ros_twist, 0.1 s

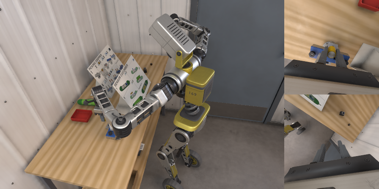R 336 -332 1182, 27 -10 -96, 89 -36 29, 40. L 363 413 993, 2 3 -100, 43 -90 -2, 25. Base. Camera -397 942 1883, 49 -60 -63, -81 -59 -7

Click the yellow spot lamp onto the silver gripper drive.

right_twist: {linear: {x: 0.000, y: 0.000, z: 0.000}, angular: {x: 0.00, y: 0.00, z: 0.00}}
right_gripper: {position: 0.040}
left_twist: {linear: {x: -0.017, y: -0.022, z: -0.070}, angular: {x: -0.03, y: -0.01, z: -0.14}}
left_gripper: {position: 0.015}
cmd_vel: {linear: {x: 0.000, y: 0.000}, angular: {z: 0.00}}
